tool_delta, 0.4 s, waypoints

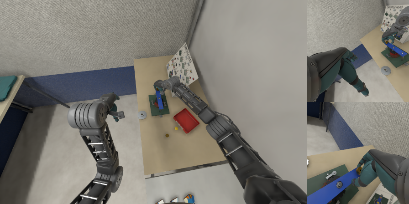R 39 710 466, 0 100 0, -65 0 76, 27, tips 15 19 124, 15 78 126, 6 43 74, -10 40 66. L -183 469 204, 0 100 0, 15 0 -99, 96, tips 15 12 123, 21 -106 124, 4 -106 125, -13 -107 122. Base. Head -9 63. Camera 849, 0 89 46, 100 0 0

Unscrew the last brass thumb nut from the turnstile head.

R499509502500500500496t501500500i499492500m500500500r500500500 L501501500 B500500500 E500500
